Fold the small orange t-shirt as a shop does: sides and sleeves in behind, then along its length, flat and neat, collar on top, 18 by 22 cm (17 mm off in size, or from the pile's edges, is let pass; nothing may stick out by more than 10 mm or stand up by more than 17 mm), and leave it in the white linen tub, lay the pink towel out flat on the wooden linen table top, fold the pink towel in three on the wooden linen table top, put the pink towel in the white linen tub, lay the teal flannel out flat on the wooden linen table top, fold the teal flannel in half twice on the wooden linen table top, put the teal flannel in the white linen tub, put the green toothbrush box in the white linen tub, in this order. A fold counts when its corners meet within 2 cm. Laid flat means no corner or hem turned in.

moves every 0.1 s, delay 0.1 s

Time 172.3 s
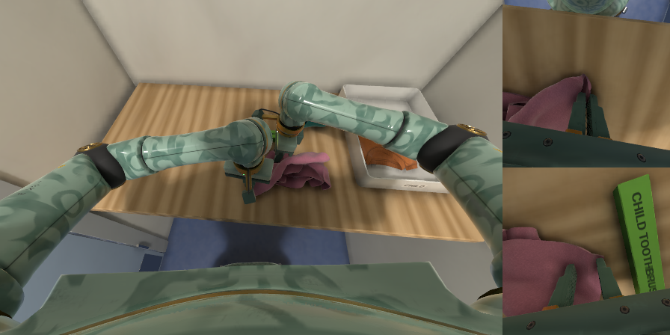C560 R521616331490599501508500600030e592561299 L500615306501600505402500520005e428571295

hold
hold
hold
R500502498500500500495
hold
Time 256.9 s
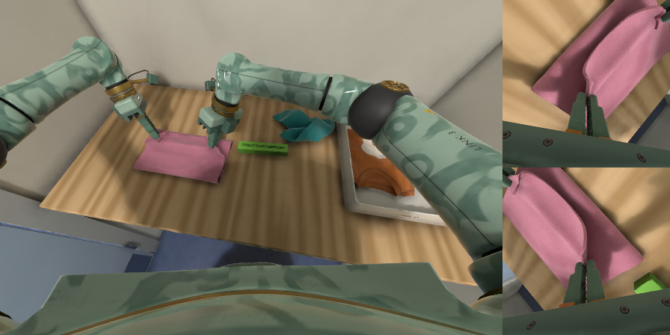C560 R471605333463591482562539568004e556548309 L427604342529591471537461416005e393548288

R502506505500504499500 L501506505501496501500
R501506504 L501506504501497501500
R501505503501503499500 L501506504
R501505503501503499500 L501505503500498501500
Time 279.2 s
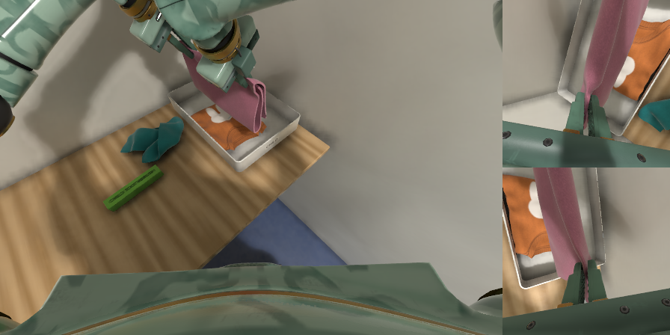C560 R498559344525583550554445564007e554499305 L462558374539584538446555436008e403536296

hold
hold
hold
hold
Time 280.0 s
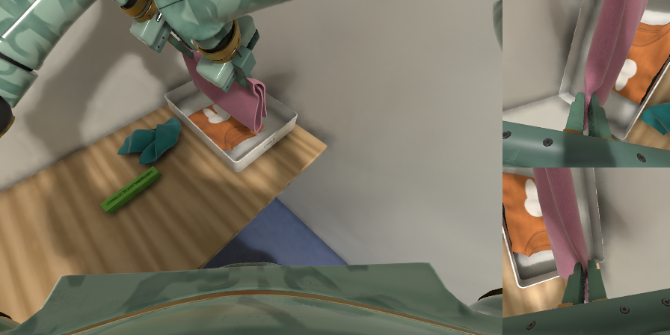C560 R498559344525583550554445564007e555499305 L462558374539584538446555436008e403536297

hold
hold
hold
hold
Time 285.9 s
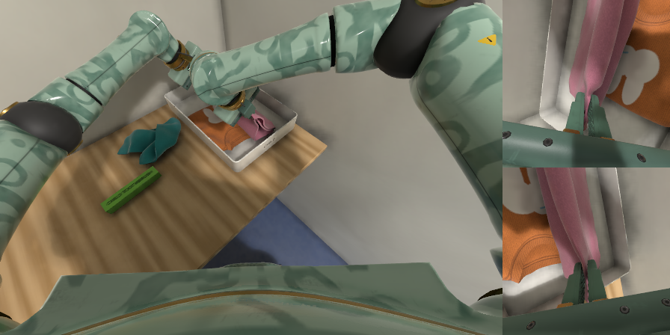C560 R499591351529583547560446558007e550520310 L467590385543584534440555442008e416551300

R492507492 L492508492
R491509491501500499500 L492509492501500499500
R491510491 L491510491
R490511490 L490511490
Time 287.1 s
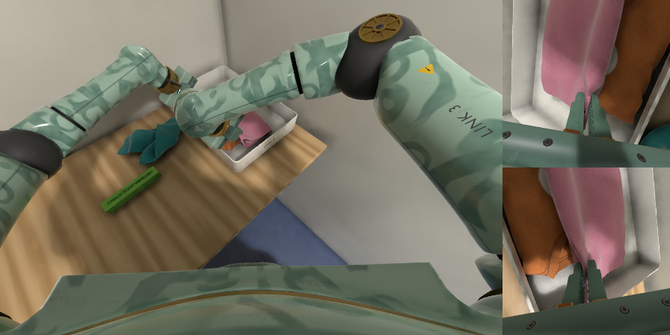C560 R490602342530583548560445558007e540527309 L458602376543583534440555442008e404558292

R500501499500501501500
hold
hold
R499501499501500499500 L498501498501500500500
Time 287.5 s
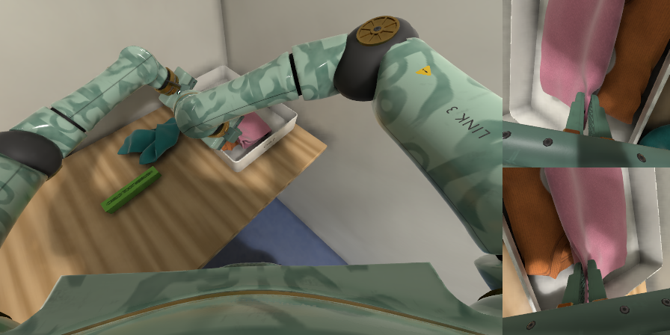C560 R490603342530583548561445558007e540528309 L458602376543583534440555442008e404558291

R497503497501500498500 L497503497502500499500
R497504497502500498500 L497504497502500498500
R497503497502500498500 L497504497502500498500
R497503497502500498500 L498504497502500497500
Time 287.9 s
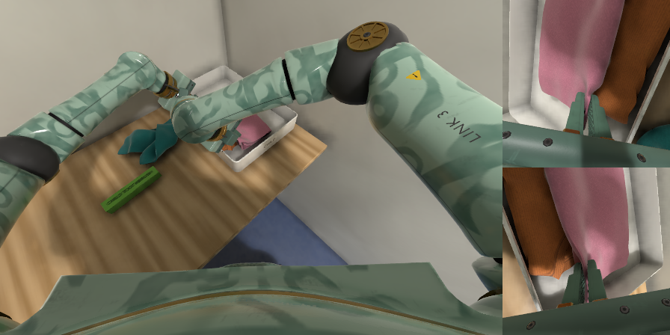C560 R489605341532581549559442557007e538529308 L457604375545582536441557443008e402560290

R498503497502500498500 L498504496502500498500
R498502497
hold
hold
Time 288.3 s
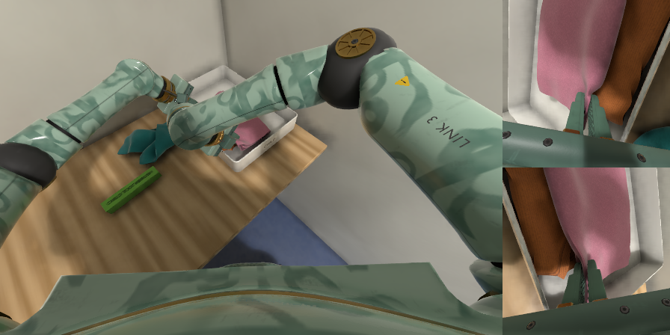C560 R488606340533579551558440556007e535530307 L456605374547580538442560445008e401562287

R501500500
R500500500500500501507 L500499499500500500506
R499498499496500505500 L499499499496500504500
R499496497491500509506 L498498498491500509507
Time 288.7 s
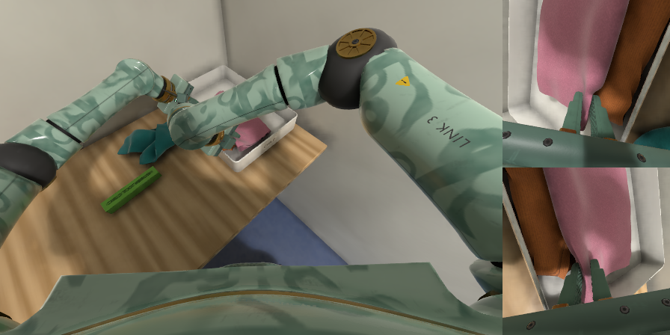C560 R488606340532580550558441556014e535530307 L456605374546581537442559444014e401562287

R499497497488500512500 L498497497488500513500
R497499496488500514506 L497498496487500514506
R496499496488500513500 L496499496488500513500
R496499496489500512504 L495499496489501512504
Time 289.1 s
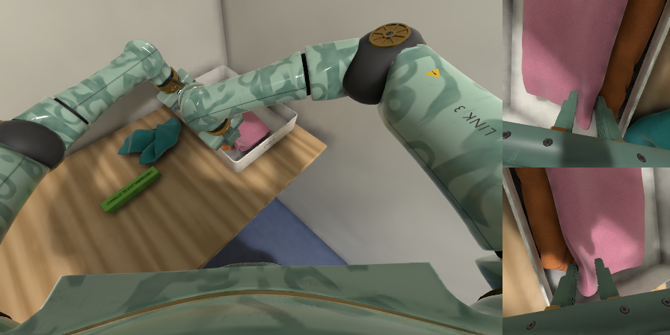C560 R487605339517592535567463564026e545530310 L455605373530593522433537435026e407555294

R496500496490500511500 L495499495490501511500
R496500495492500509500 L496499495492500509500
R497497496496500505500 L497497496495500505500
R497494497 L498493498
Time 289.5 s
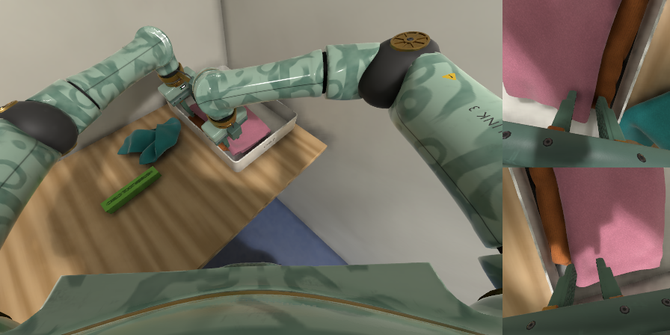C560 R485605337503597523571482568030e552533311 L453605371517598509429519432030e414550299

R499488499501500499500 L499487499501500499500
R500481500502500497500 L500481499503500498500
R501475500503500496500 L501476500503500497500
R501474500503500497500 L501474501503500497500
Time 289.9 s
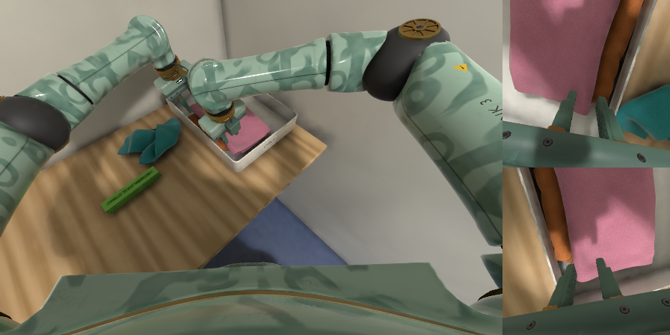C560 R485599337505597524571479568030e552529311 L453598371519598511429521433030e413548299

R501483500502500498500 L502483501502500498500
R501494500 L501494500
hold
hold
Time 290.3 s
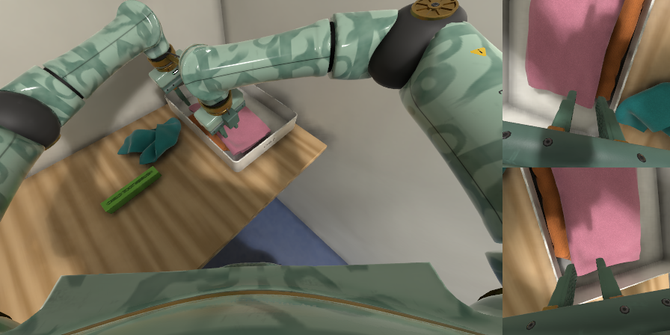C560 R485593337508596527570476567030e551524311 L453593371521597513430524433030e411546299

R500501500499500501511
R500505501498500502521
R501511501497500503500
R501517501497500504504
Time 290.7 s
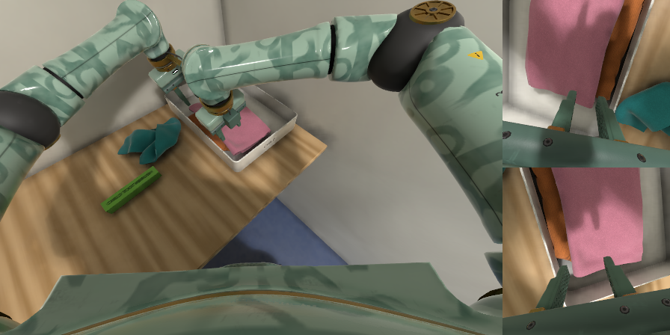C560 R485595338506597525570479568051e552525311 L453593371521597513430524433030e411546299

R501519500498500503500
R501519500
R501516500
R500513500501500499500
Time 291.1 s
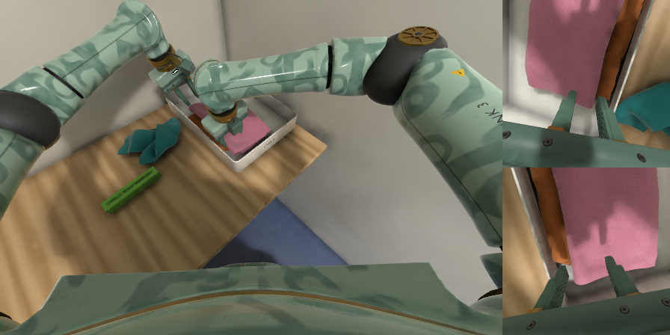C560 R486603338503598522571483568055e553531311 L453593371521597513430524433030e411546299

R500507500
hold
hold
hold
R501501500502500498497
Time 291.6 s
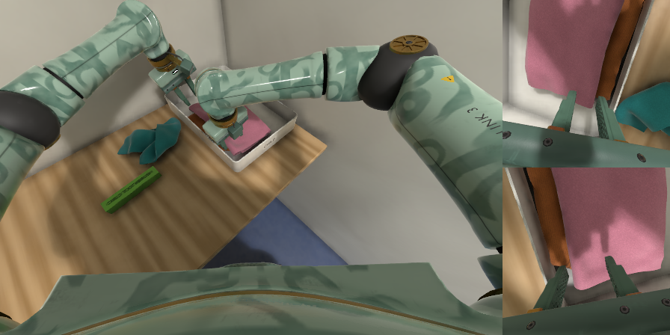C560 R486606338504597523571482568055e553534311 L453593371521597513430524433030e411546299

R501504501504500496500
R501504501505500495496
R501503500504500496490
R502501501
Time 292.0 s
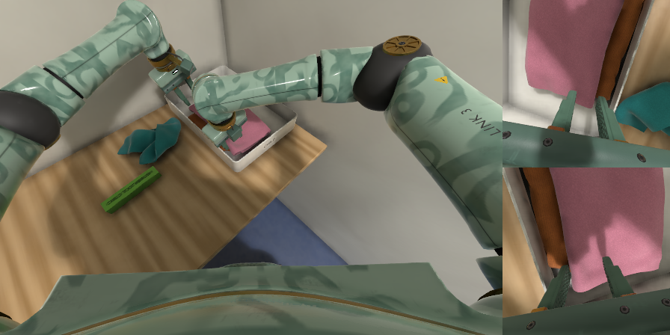C560 R486607338508596527570475567048e550534311 L453593371521597513430524433030e411546299

R502500501
R502500501
hold
hold
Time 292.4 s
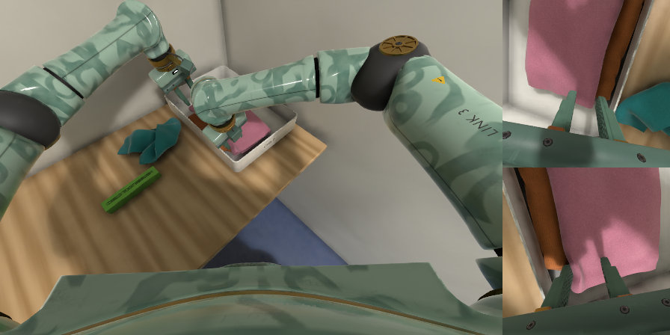C560 R487608339510595529569473567042e550534311 L453593371521597513430524433030e411546299

hold
R501500500499500501497
R501501500498500502491
R502501501
R503500502499500501494
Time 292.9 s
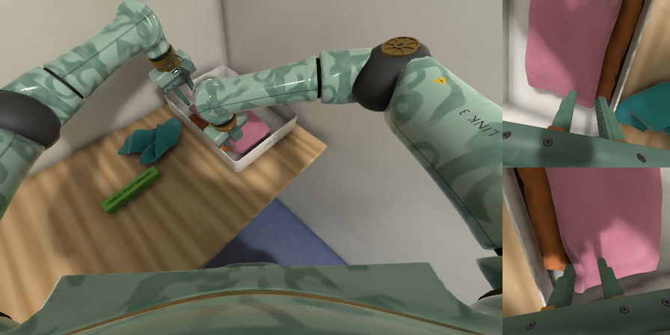C560 R487608339508596527570475567033e551534311 L453593371521597513430524433030e411546299

R503500502
R502499502
R501499501
hold
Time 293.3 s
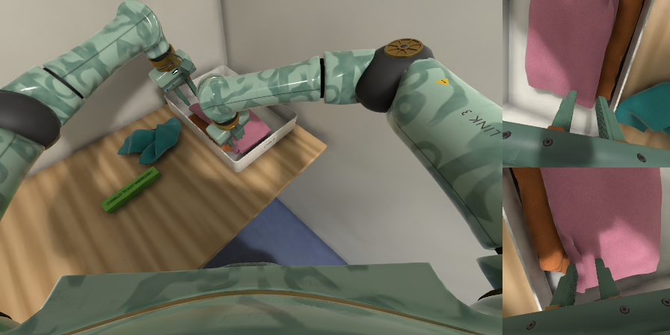C560 R488608340507596526570476567027e552535311 L453593371521597513430524433030e411546299

hold
R501501500501500499496
R501502500501500499492
R501502501
R502501501500500500496
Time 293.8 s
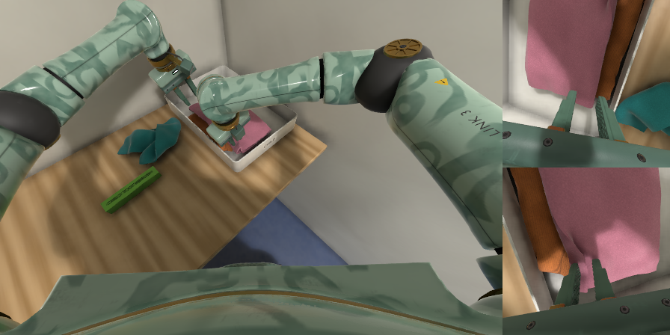C560 R488609341508596527570475567019e552535311 L453593371521597513430524433030e411546299

R502500501
R502500501501500500500
hold
hold
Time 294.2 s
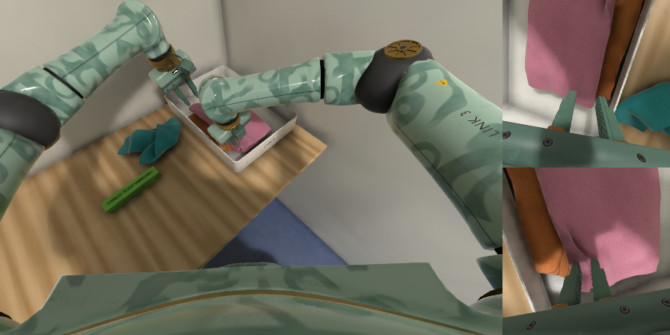C560 R489609341508596527570475567015e552535311 L453593371521597513430524433030e411546299

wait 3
R500498500500500499504
R500495499
R500491498499501501514
R500488497498501503500
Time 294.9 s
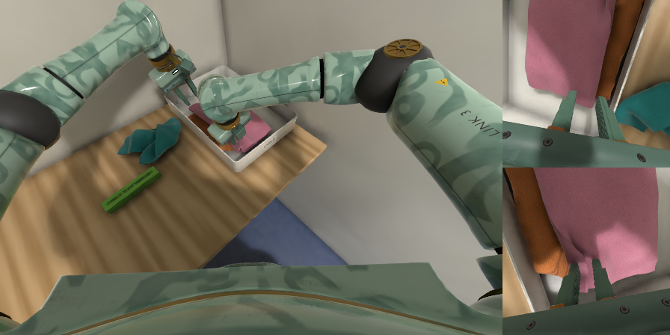C560 R489608341509596528569474567019e552534311 L453593371521597513430524433030e411546299

R500487495496500504519
R501490491495499505500
R502495488495500505512
R502501487496500504500
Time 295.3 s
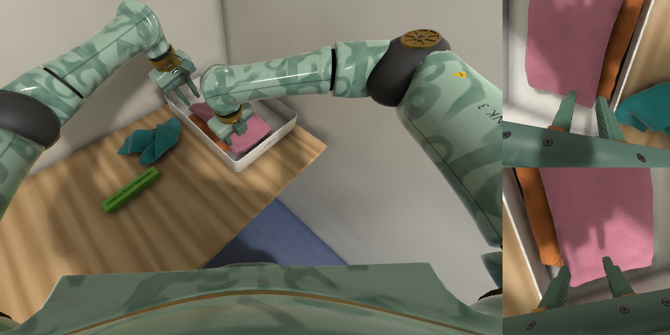C560 R489604339504597523571481568048e556532312 L453593371521597513430524433030e411546299

R502505488498500502500
R502504493499500501500
R501502497
hold
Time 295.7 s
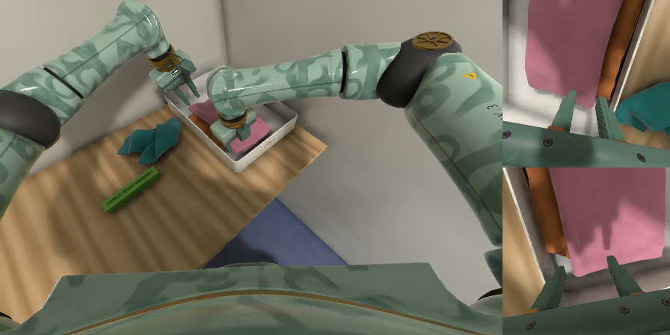C560 R490605335500598519572487569060e560533312 L453593371521597513430524433030e411546299

hold
R501505497501500502500
R503511496502500504497
R504514497502500504500
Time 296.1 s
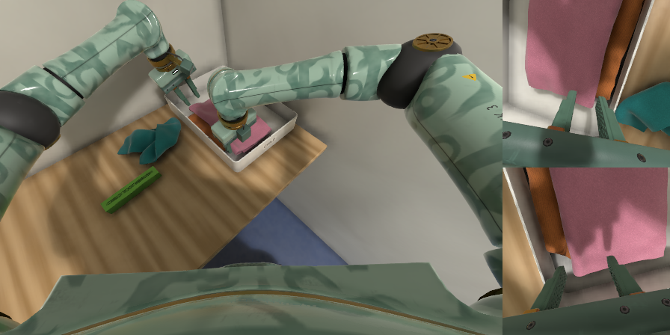C560 R490606334499598519572487569060e561534312 L453593371521597513430524433030e411546299

R502513498502499504500
R501511499
R501508500501500501500
R500504500
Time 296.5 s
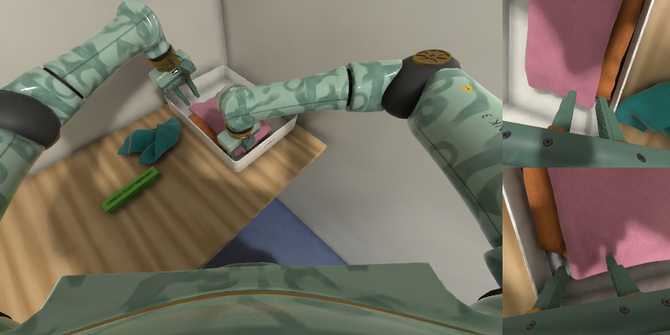C560 R491612334493597522572489569057e564538311 L453593371521597513430524433030e411546299

R500501500
hold
hold
R501501500500500500496
R501502501500500500490
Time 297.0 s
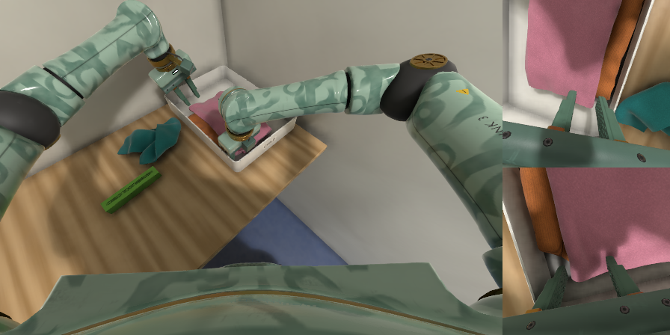C560 R491613334493597522572489569057e564539311 L453593371521597513430524433030e411546299

R502502502501500499500
R502501502501500499493
R502500502501500499500
R503500502501500498494
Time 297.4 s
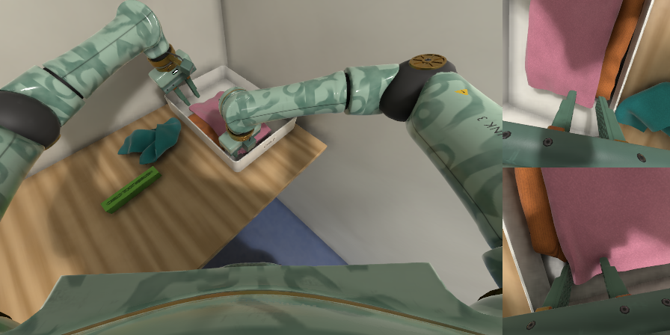C560 R492613335494597523572488568040e564540311 L453593371521597513430524433030e411546299

R503501502502500498500
R503501502502500498494
R503500502503500497500
R502500502503500497500
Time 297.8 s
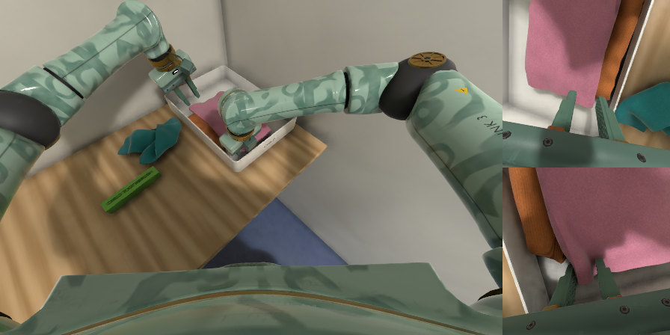C560 R493613336497596526571483568029e564539311 L453593371521597513430524433030e411546299

hold
R501500501
hold
hold
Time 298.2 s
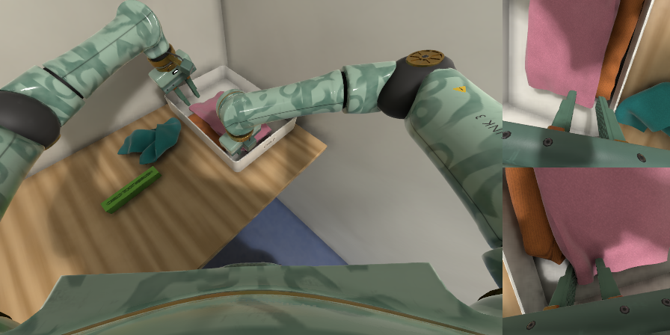C560 R493613336499596528571480568029e563538311 L453593371521597513430524433030e411546299

hold
R501500500500500500494
R502500501500500500490
R503500502
R503500502500500500490
R503499502
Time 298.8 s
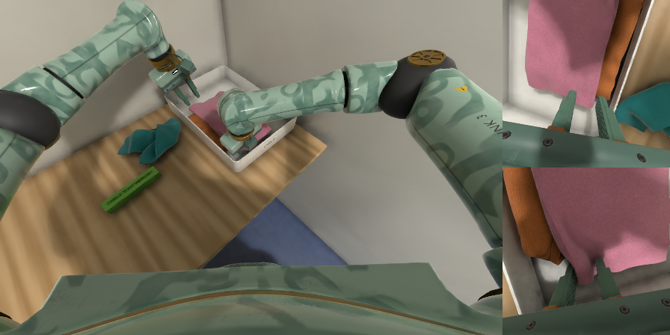C560 R494613337499596528571480568029e563538311 L453593371521597513430524433030e411546299

hold
R502499501500500500490
R501500501500500500490
R501500501500500500492
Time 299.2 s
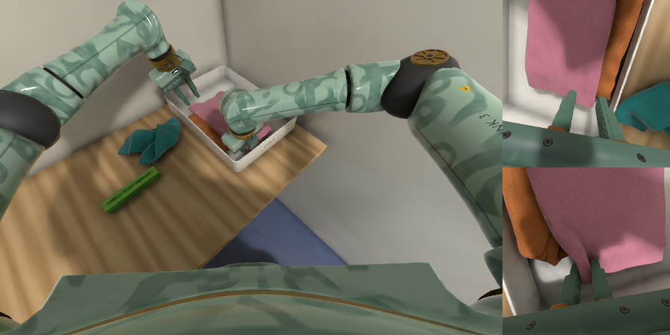C560 R495613338499596528571480568016e564538311 L453593371521597513430524433030e411546299

R500501500500500500493
R500501500500500500494
R500501500500500500494
hold
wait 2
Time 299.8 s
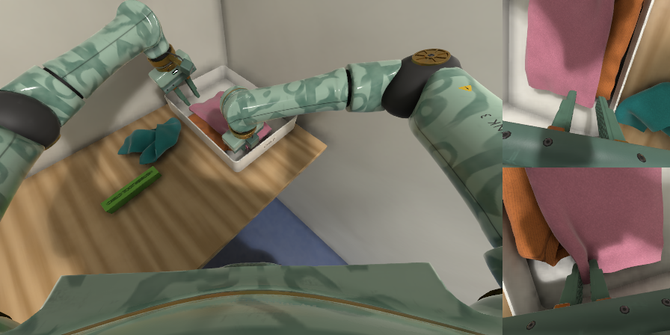C560 R495612338499596529571480568011e564538311 L453593371521597513430524433030e411546299

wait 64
R500498499500500499500
R499494498499500497500
R497493497499501496500
R496492496500501494500
R495493494501501493500
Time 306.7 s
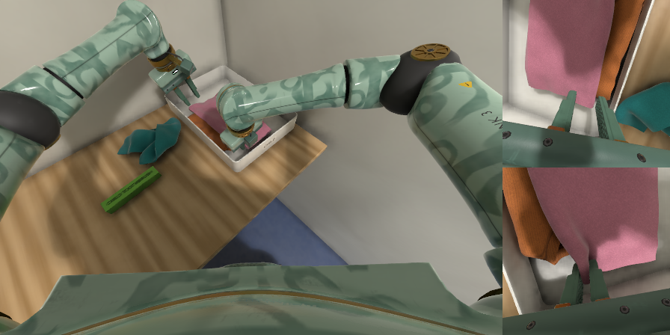C560 R495611337503596528571479567011e562536312 L453593371521597513430524433030e411546299

R494494494501501492500
R493496494502501493500
R493497494502501494500
R496498496
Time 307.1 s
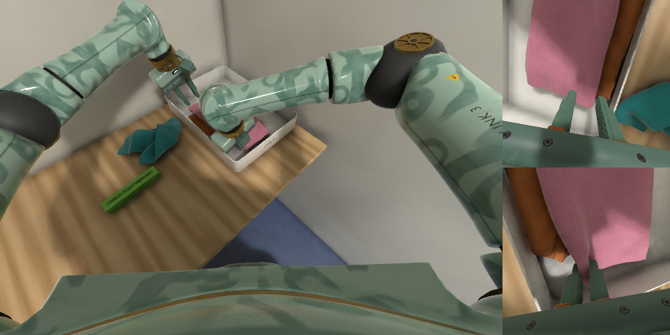C560 R492608335513595529569470566011e554533311 L453593371521597513430524433030e411546299

hold
hold
hold
R500497499501500499500
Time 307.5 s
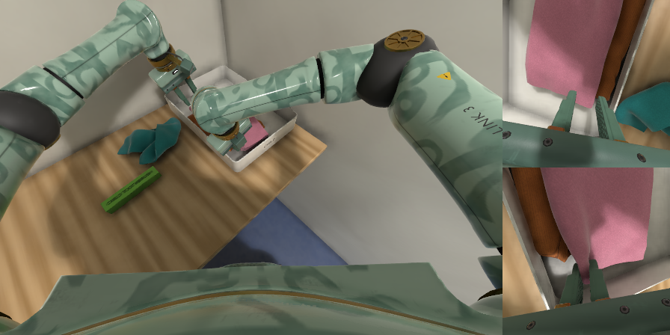C560 R491608334516594530568468565011e551532311 L453593371521597513430524433030e411546299

R501494500
R501491501501500499500
R501490502501500499500
R502488503502500498500
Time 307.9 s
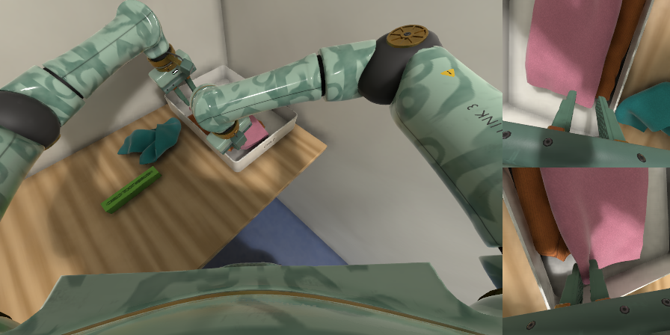C560 R492606335517594531568466565011e551531311 L453593371521597513430524433030e411546299

R502486504502500498500
R503484505502500498500
R504482508502500498500
R505480510502500498500
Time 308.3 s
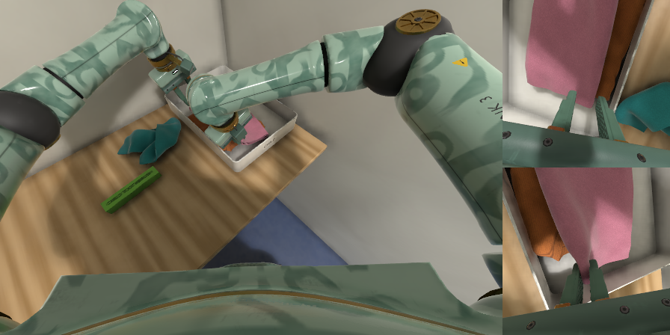C560 R492600336519592533567463564011e551526311 L453593371521597513430524433030e411546299

R505479512502500498500
R505480512501500498500
R505482512501500498500
R504484511
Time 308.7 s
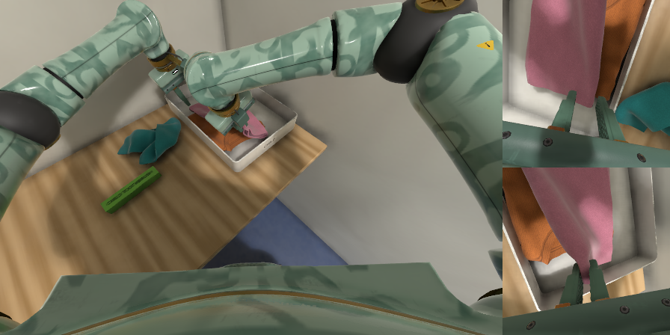C560 R494592342521591535566460564011e552521311 L453593371521597513430524433030e411546299

R504486510
R503488509
R503490508
R502492506
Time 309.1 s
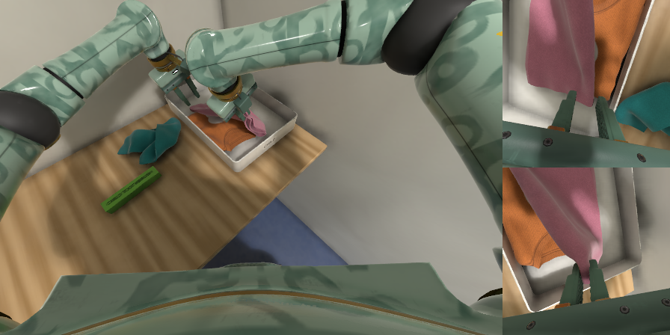C560 R496586346522591535566459563011e553519311 L453593371521597513430524433030e411546299

R502494505
R502496503
hold
hold
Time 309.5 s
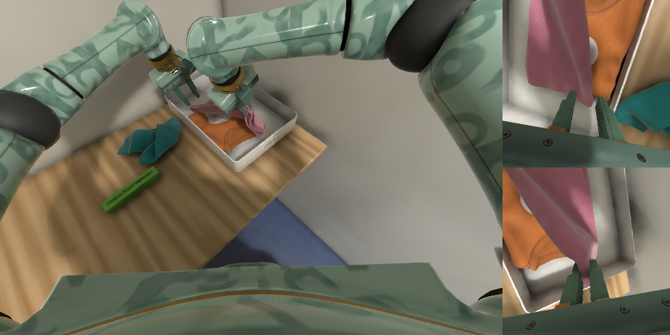C560 R497584349522591535566459563011e553518310 L453593371521597513430524433030e411546299

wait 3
R498501497
R497503494501500500500
R497505492501500499500
R497506491501500499500
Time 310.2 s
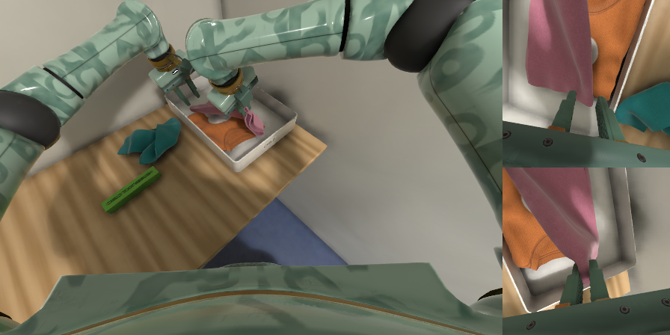C560 R496584348522591536566459563011e553518310 L453593371521597513430524433030e411546299

R496508489501500499500
R495510488501500499500
R495512487501500498500
R494515486502500498500
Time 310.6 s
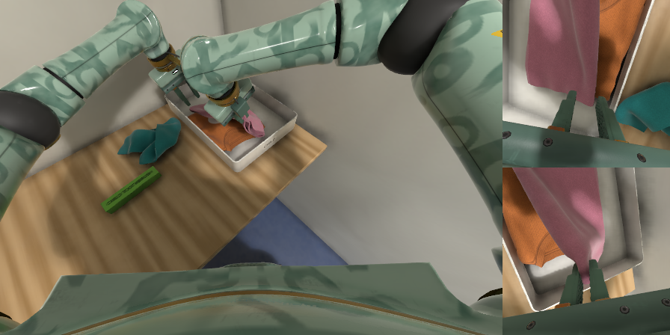C560 R495588343523590537565457563011e551519310 L453593371521597513430524433030e411546299

R494517486
R495518487502500499500
R496518489501500498500
R496516491
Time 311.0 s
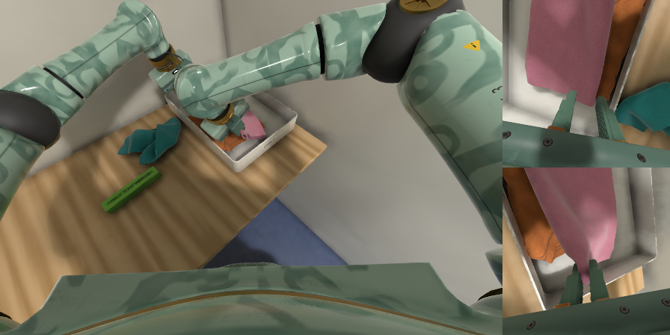C560 R492595338525588539564454561011e546522310 L453593371521597513430524433030e411546299

R497513493
R498511494501500500500
R499509495
R499507497
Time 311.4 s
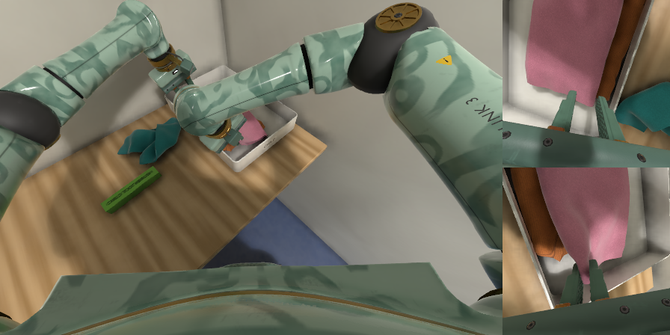C560 R491602335527588540564453561011e543525309 L453593371521597513430524433030e411546299

R499505498
R500504498
hold
hold
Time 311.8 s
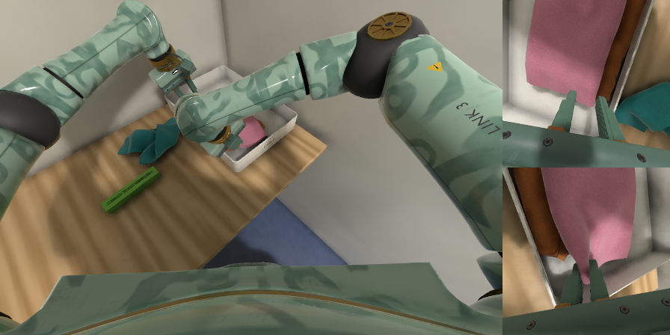C560 R491604334526588540564453561011e543527309 L453593371521597513430524433030e411546299

R500499500
hold
R500500499
R500505499
R500509498
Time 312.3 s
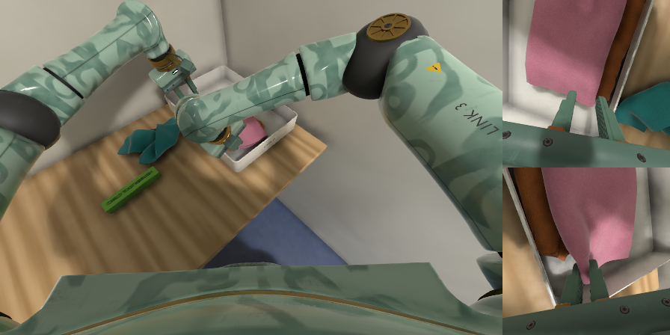C560 R491605334526588540564453561011e543527309 L453593371521597513430524433030e411546299

R501511498
R501510499
R500508499
R500506499500500500510
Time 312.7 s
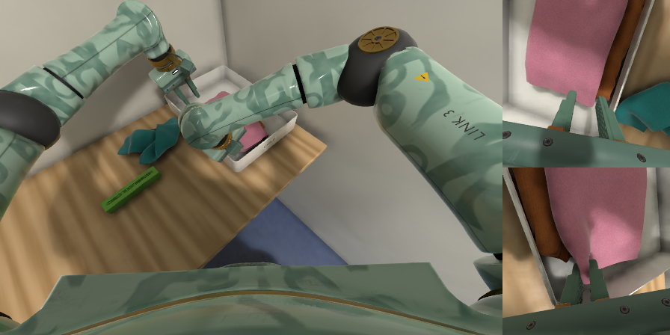C560 R491610333526588540564453561011e542530309 L453593371521597513430524433030e411546299

R499503498498500502508
R498501497495500505504
R498500497493500508500
R497499497492500509503
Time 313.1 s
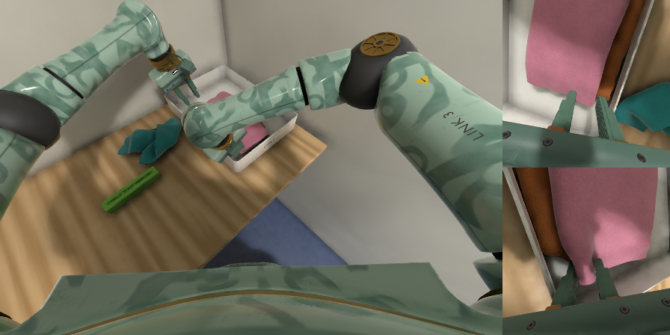C560 R490611333522591535566459563025e544532310 L453593371521597513430524433030e411546299

R497496497494500507500
R498492498496500505500
R499486498497500504500
R500481498497500502500
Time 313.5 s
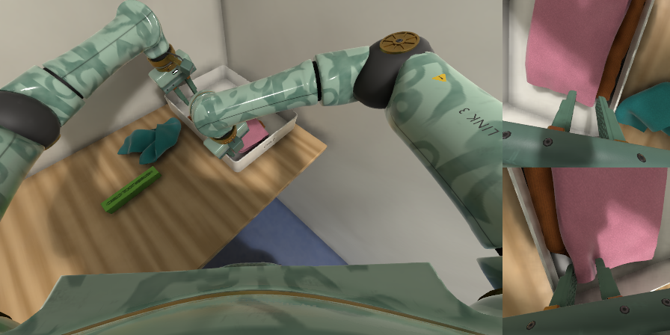C560 R489609332513595527569471566028e550533311 L453593371521597513430524433030e411546299

R499476499497500502500
R499476499498500503503
R500484499499500502500
hold
